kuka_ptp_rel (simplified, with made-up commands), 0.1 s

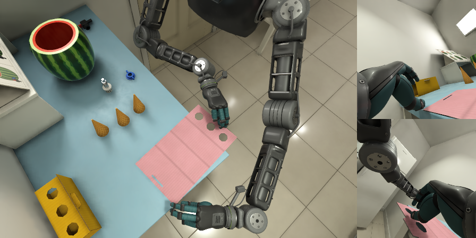R joints 36 5 -78 107 -21 -43 55, 387 273 30, 44 56 -70, 43 55 72, 14, tips 15 32 125, 24 61 125, 6 61 125, -10 40 66. L joints 48 34 -21 39 139 -69 -82, 708 330 53, 38 -80 -46, -47 26 -84, 49, tips 15 -15 124, 24 -79 125, 6 -79 125, -10 -40 66. Torso joints 257. Base. Camera 718 328 745, -31 -25 -92, -63 78 1

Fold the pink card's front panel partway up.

R: PTP_REL {A1 -0.47, A2 0.18, A3 -0.02, A4 -0.29, A5 -0.60, A6 0.54, A7 0.23}
R: GRIP(14.0)
L: PTP_REL {A1 -0.82, A2 -0.14, A3 0.20, A4 1.17, A5 -0.04, A6 0.74, A7 0.04}
L: GRIP(49.3)
